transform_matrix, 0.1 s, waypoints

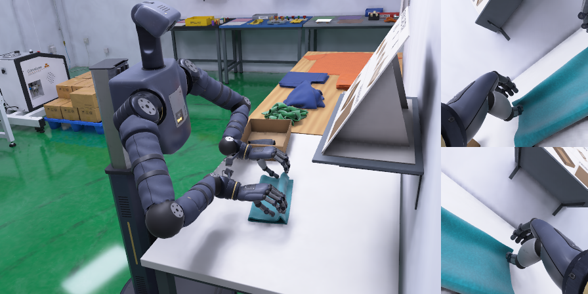R 465 -153 846, 62 -1 -79, 79 -1 62, 31, tips 15 24 124, 21 69 125, 4 69 125, -13 70 122, -28 72 109. L 456 87 846, 61 0 -79, -79 9 -61, 30, tips 15 -24 124, 21 -69 125, 4 -70 125, -13 -70 122, -28 -72 109. Base. Camera 573 -1215 1575, -23 88 -42, 97 22 -8
right matrix: 0.011 0.787 0.617 0.465 1.000 -0.007 -0.008 -0.153 -0.002 0.617 -0.787 0.846; gripper: 0.031; thumb: 0.015 0.024 0.124; index: 0.021 0.069 0.125; middle: 0.004 0.069 0.125; ring: -0.013 0.070 0.122; little: -0.028 0.072 0.109
left matrix: -0.077 -0.785 0.614 0.456 -0.996 0.094 -0.005 0.087 -0.054 -0.612 -0.789 0.846; gripper: 0.030; thumb: 0.015 -0.024 0.124; index: 0.021 -0.069 0.125; middle: 0.004 -0.070 0.125; ring: -0.013 -0.070 0.122; little: -0.028 -0.072 0.109
base: 0.000 0.000 0.000

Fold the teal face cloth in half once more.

right matrix: -0.010 0.846 0.534 0.466 1.000 0.014 -0.003 -0.151 -0.010 0.534 -0.846 0.846; index: 0.021 0.069 0.126; middle: 0.004 0.070 0.125; little: -0.027 0.072 0.109
left matrix: -0.094 -0.842 0.531 0.457 -0.994 0.108 -0.005 0.086 -0.053 -0.529 -0.847 0.845; thumb: 0.015 -0.024 0.125; index: 0.021 -0.070 0.125; middle: 0.005 -0.070 0.125
base: 0.001 0.000 0.000
